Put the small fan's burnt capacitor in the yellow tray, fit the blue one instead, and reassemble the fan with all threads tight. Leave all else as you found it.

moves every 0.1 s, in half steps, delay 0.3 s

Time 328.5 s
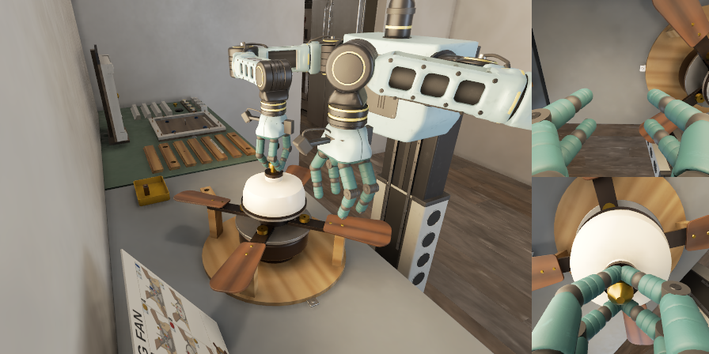C527 R502592447500600500570500571000t519496630i519506630m481506630r481496629e482540521 L530576377500600500457500590054t518535631i519464631m481465631r481535631e602533356

R503498503500628500500
R503498503500628500500
R503498503500628500500
R503498503500620500500
R503498503500582500500
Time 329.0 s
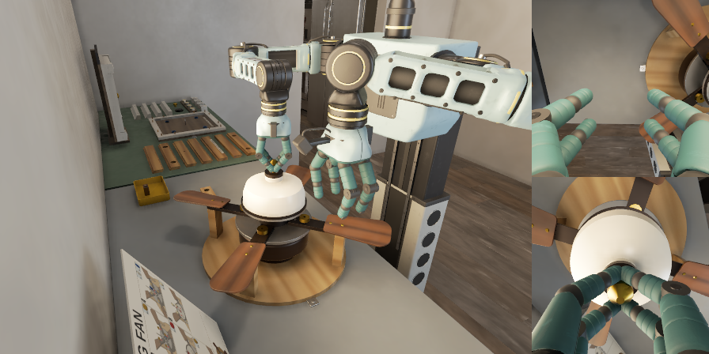C527 R502592447500600500599500488000t519496630i519506630m481506630r481496629e482540521 L530576377500600500457500591054t518535631i519464631m481465631r481535631e602533356

R503498503500540500500
hold
hold
hold
Ri500472482m500473482r500526483
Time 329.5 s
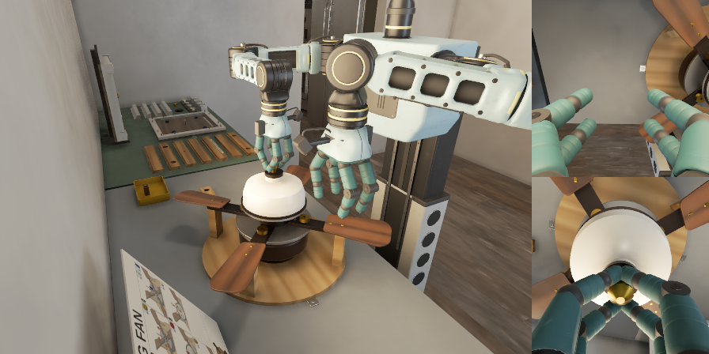C527 R502592447500600500562500422000t519496630i519506630m481506630r481496629e482540521 L530576377500600500457500590054t518535631i519464631m481465631r481535631e602533356

Rt499512493i500480488m500481488r500518489
Rt500499498i500495497m500496497r500503498
R503498503500492500500t500490501i500507501m500507501r500491502
R503498503500454500500t500490501i500508501m500508501r500490502
R500498504500412500500i500508501
R500500504500382500500i500506501m500505501r500492501
R500500504500374500500i500502500r500496500
R501500503500372500500r500499500
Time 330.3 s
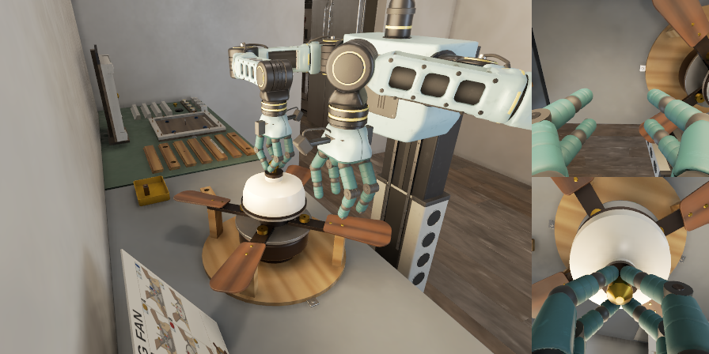C527 R503592447500600500569500427005t519489631i519510630m481510630r481491630e482540520 L530576377500600500457500590054t518535631i519464631m481465631r481535631e602532356

R501500503500372500500r500501500
R501500503500372500500
R501498503500372500500
R501498503500372500500
R501498503500372500500
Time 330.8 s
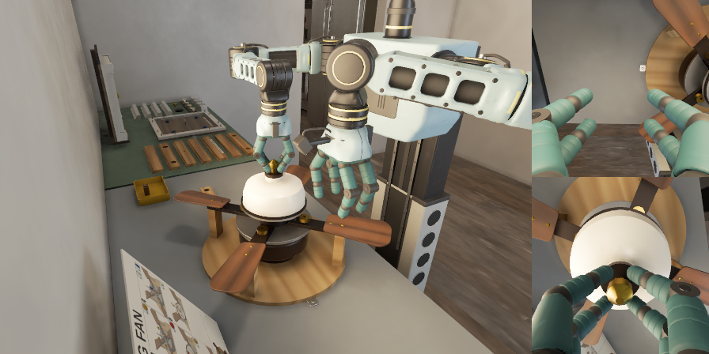C527 R503592447500600500599500516013t519485631i519514631m481515631r481484631e482541521 L530576377500600500457500590054t518535631i519464631m481465631r481535631e602533356

R501500503500372500500
R501500503498372499500
R501500503498372499500
R501498503498372499500
R501498503500372500500
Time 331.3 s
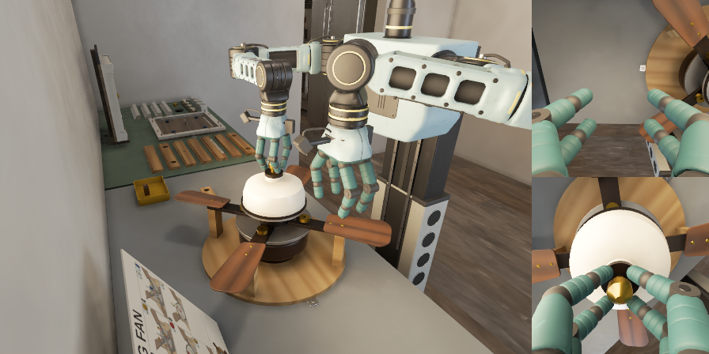C527 R502592447500600501529499596013t519485631i519514631m481515631r481485631e482541520 L530576377500600500457500590054t518535631i519464631m481465631r481535631e602533356

R501498503500372500500
R501500503500372500500
R502500505498374499500e500490500
R502500505498374499500
R500498504498372499500
